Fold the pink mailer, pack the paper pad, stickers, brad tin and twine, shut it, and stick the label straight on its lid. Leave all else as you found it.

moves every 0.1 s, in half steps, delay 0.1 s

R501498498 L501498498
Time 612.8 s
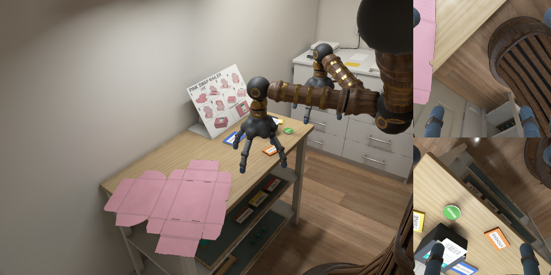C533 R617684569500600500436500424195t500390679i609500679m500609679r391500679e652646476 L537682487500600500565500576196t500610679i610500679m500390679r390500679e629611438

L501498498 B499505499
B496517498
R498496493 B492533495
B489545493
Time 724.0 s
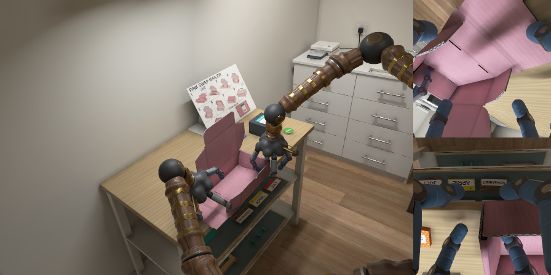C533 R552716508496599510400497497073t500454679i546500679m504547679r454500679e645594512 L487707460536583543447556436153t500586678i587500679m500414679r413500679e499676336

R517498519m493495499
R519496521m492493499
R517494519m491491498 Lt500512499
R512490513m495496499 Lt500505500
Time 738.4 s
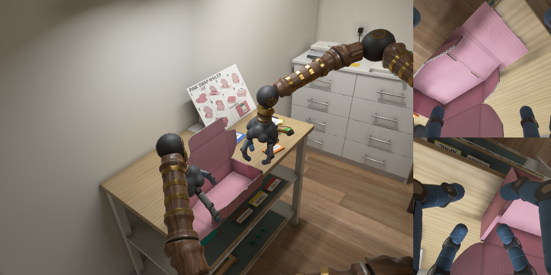C533 R539696506490599509410495456072t500454679i546500679m500546679r454500679e645591511 L473692438511598517433520428196t500610679i610500679m500390679r390500679e490657330

hold
R503512500
R501534501
R501540501
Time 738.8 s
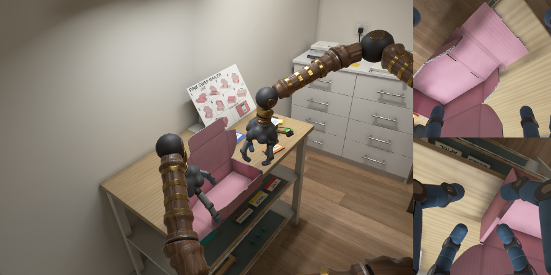C533 R539699506490599509410495456072t500454679i546500679m500546679r454500679e644594512 L473692438511598518433520428196t500610679i610500679m500390679r390500679e490657330

R501530501e489522502
R503524500e490516501
R506530500e487520501
R507532502
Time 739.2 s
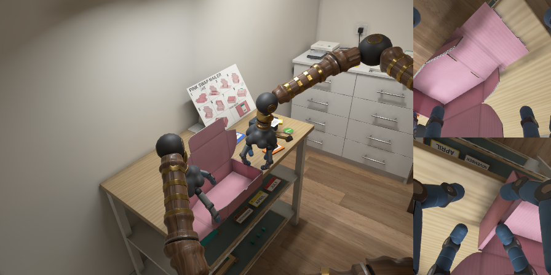C533 R538703505488599509410493456069t500454679i546500679m499543676r454500679e644596512 L473692438511598518433520428196t500610679i610500679m500390679r390500679e490656330

Rm502505504
Rm503507506
Rm504509507
Rm504511508
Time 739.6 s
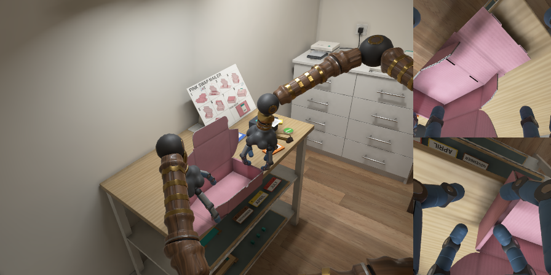C533 R538704506487599508410491456065t500454679i545500679m498540674r454500679e645597513 L473692438511598518433520428196t500610679i610500679m500390679r390500679e490657330

Ri501500500m504513509
Rm505515509
R506526500m505516509
R504528499m505516508
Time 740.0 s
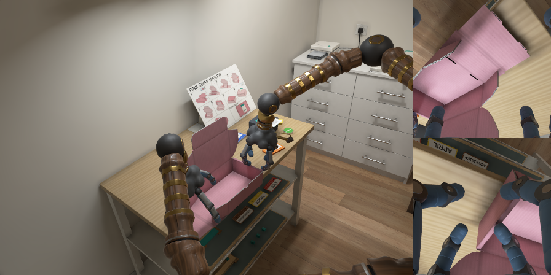C533 R538703506486599508411491456068t500454679i546500679m500543677r454500679e645597513 L473692438511598518433520428196t500610679i610500679m500390679r390500679e490657330

R503530497m504515508
R500532494503500492500m504517508
Rm504519508
Rm505521508
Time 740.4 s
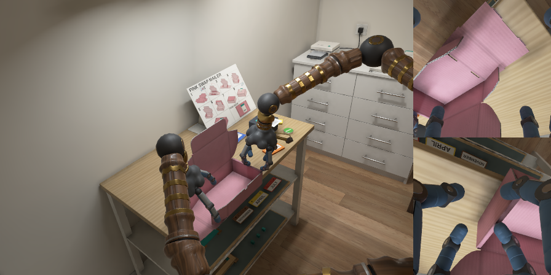C533 R537703505485599508411490456066t500454679i546500679m499540677r454500679e645597513 L473692438511598518433520428196t500610679i610500679m500390679r390500679e490657330

Rm505523508
Rm505524508
R506530497m505526508
R506506500503502489500m505526508 L500526508
R505474503503506489500m506527508e478480487 L496562520e509522510
R493466498499516490500m503516504e470478484 L501584526e513530515
R482468492496526493500m497489496 L507580523
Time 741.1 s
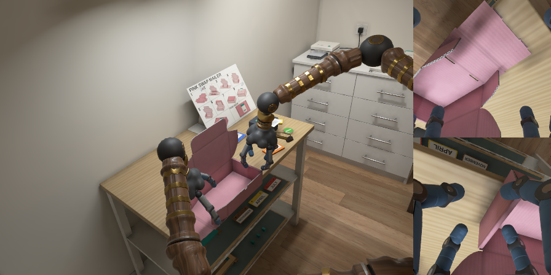C533 R538700506489599508409493460090t500454679i546500679m504564685r454500679e643594511 L472702441512598517434520428196t500610679i610500679m500390679r390500679e491661332

R478484490495530494500m496483495 L512554516
R476492492495532497500m497485495 L508520506
R475494493495532497500
R474494491495532497500e457512485 L501498499
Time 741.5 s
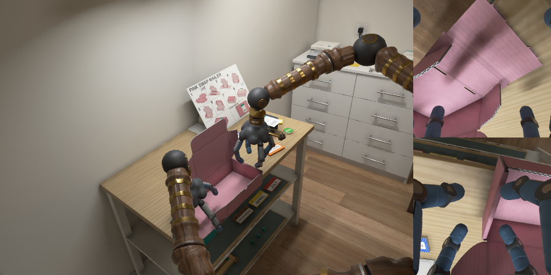C533 R532697504494600505402495482074t500454679i546500679m501548680r454500679e635595509 L473711444511598517433520428196t500610679i610500679m500390679r390500679e493664333

R481496493495522497500e467508487
hold
hold
hold
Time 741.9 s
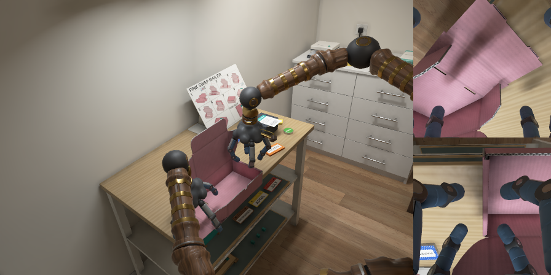C533 R529697503496600503400496495073t500454679i546500679m500547679r454500679e632595507 L473711444511598518433520428196t500610679i610500679m500390679r390500679e493664333

hold
hold
R500534500500500497500 L518500517
R497568503502500493500 L532502533
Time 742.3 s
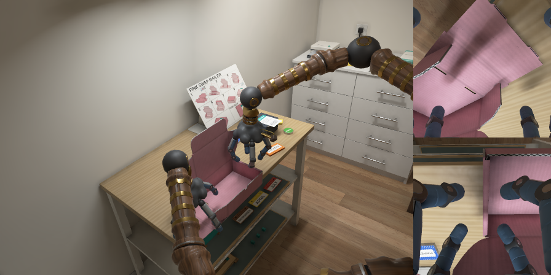C533 R529697503496600503400496495073t500454679i546500679m500547679r454500679e631597507 L473711444511598518434520428196t500610679i610500679m500390679r390500679e493665334

R497584505503500492500e454556490 L533502540
R498578504505500490500e455548486 L528500537500502500500
R501562501503500492500e462544488 L517496519
R503548500503500495500e469538490
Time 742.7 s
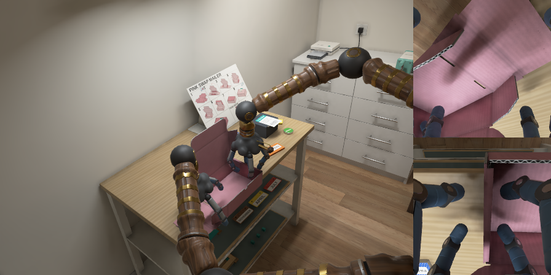C533 R528715504504600505400504495073t500454679i546500679m500547679r454500679e623607505 L480712453511598517433520429196t500610679i610500679m500390679r390500679e494664340

R506540500503500497500e478534493 L501498499
R504534499e485526495
R507534502e486528496
Ri502503503
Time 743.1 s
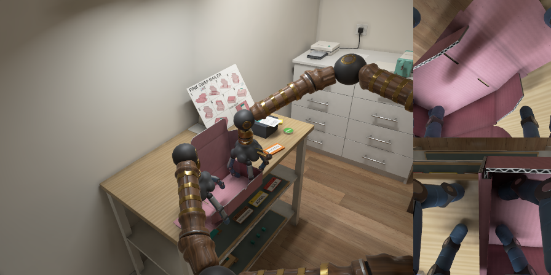C533 R528719504504600505400504495070t500454679i544498676m498544677r454500679e622609505 L480711452511598518433521429196t500610679i610500679m500390679r390500679e494664340

R507532505m503503503
Ri503505504m504503503
Ri504505504m504504504
Ri504506505
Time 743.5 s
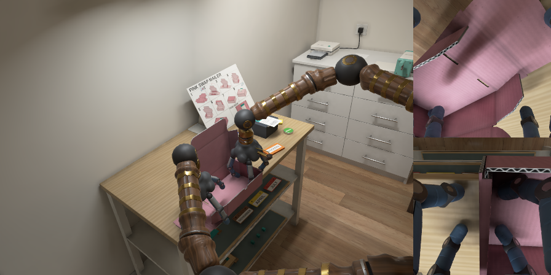C533 R528719504503600504400503495070t500454679i545497677m498544677r454500679e623610506 L480712452511598518433521429196t500610679i610500679m500390679r390500679e494664341

Ri504507505m504505504
Rm504506504 L500500503
Ri504508504
Rm504506504
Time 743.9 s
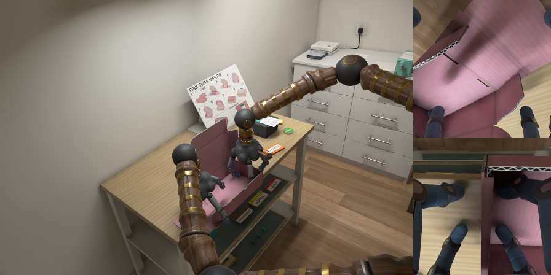C533 R528719504503600503400503495070t500454679i545498678m499544678r454500679e623610506 L480712453511598518433521429196t500610679i610500679m500390679r390500679e494664341

Ri505508504m504507504
Ri505509504
Rm504507504 Lt500494500i494500500m500506500r506500500
Ri505509504m504508504 Lt500488500i489500500m500511500r512500500
Ri505509504 Lt500488500i488500500m500511500
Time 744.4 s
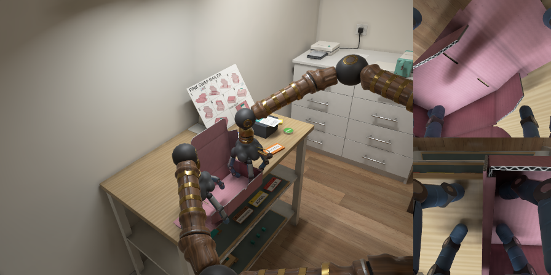C533 R528719504503600503400503495070t500454679i546498679m500545679r454500679e623610506 L480712453511598518433521429188t500604679i604500679m500396680r396500680e494664341

Ri505510503m504508503 Lt500491500i489500500m500510499r510500499
Lt500494500i489500500m500510499r510500499
Rm505509503 Lt500495500i489500500m500510500r510500500
Ri506510503 Lt500495500i489500500m500511500r511500500
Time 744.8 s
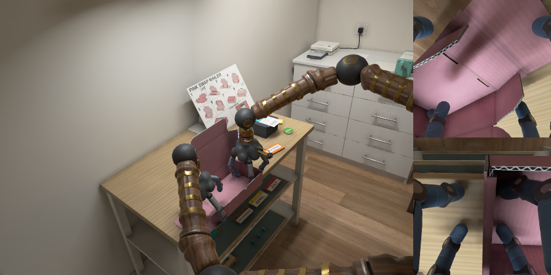C533 R528719504503600503400503495071t500454679i546499679m500545679r454500679e623610506 L480712453511598518433521429164t500593679i590500679m500409679r410500679e494664341

Lt500493500i489500500m500512500r512500500
Ri506510503 Lt500492500i489500500m500511500r511500500
Ri506511503m504509503 L501500501t500492500i489500500m500512500r511500500
Lt500492500i489500500m500512500r512500500
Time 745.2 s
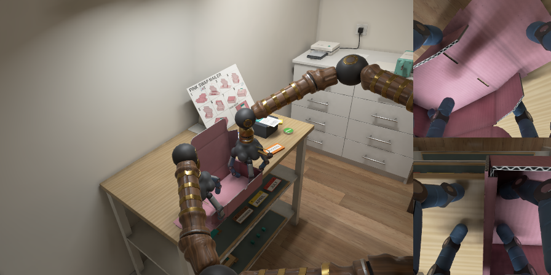C533 R528719505503600503400503495071t500454679i546499679m500545679r454500679e623610506 L480712453511598518433521429142t500584679i577500679m500423679r423500679e494664341

Lt500492500i488500500m500512500r512500500
Rm504509503 Lt500491500i488500500m500512500r499500500
Lt500491500i502500500m500512500r495500500
Lt500491500m500512500
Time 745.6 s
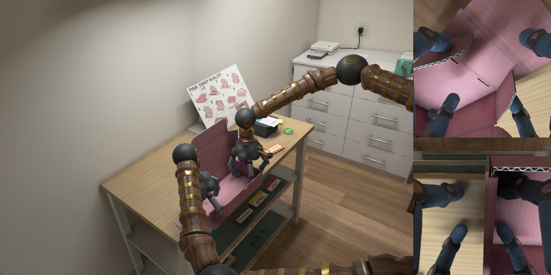C533 R528719505503600503400503495072t500454679i546500679m500546679r454500679e623610506 L480712453511598518433521429117t500574679i567500679m500437679r427500679e494664341

Lt500489500m500512500
Rm504509503 Lt500488500m500512500
Lt500488500m500512500
Ri506511503 Lt500487500m500512500
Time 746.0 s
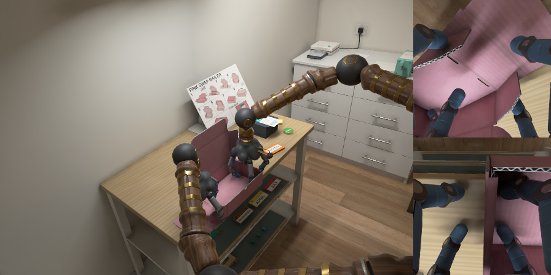C533 R528719505503600503400503495072t500454679i546500679m500546679r454500679e623610506 L480712453511598518433521429089t500560679i573500679m500451679r424500679e494664341

Lt500487500m500512500
Lt500487500m500506500
Lt500487500m500505500
Lt500497498i494500499m500506498r506500499
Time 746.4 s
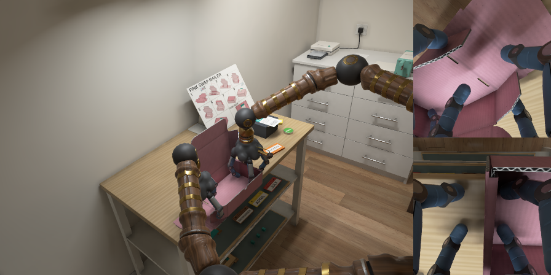C533 R528719505503600503400503495072t500454679i546500679m500546679r454500679e623610506 L480711453511598518433521429063t500543679i573500679m500461679r424500679e494664341

Lt500490496i478500497m500519493r522500498
Lt500482491i463500492m500532484r538500493
Lt500475488i457500487m500536479r544500488
Rm503509503 Lt500483491i469499490m500524485r531500490
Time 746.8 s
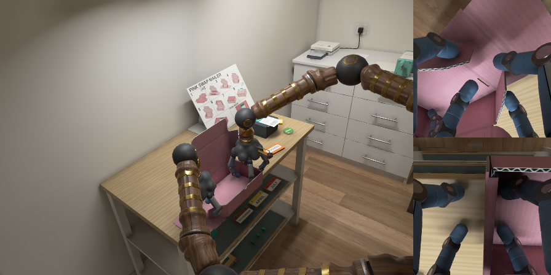C533 R528719505503600503400503495072t500454679i546500679m500546679r454500679e623610506 L480712453511598518433521429015t500525671i542501673m500490666r456500674e494664341

Lt500485495i478499492m500517493r523500492
Ri506511502 Lt500491500i489499498m500508501r511500498
Lt500494501i496499501m500504504r503499501
Lt500521510i515499512m500463517r484499512
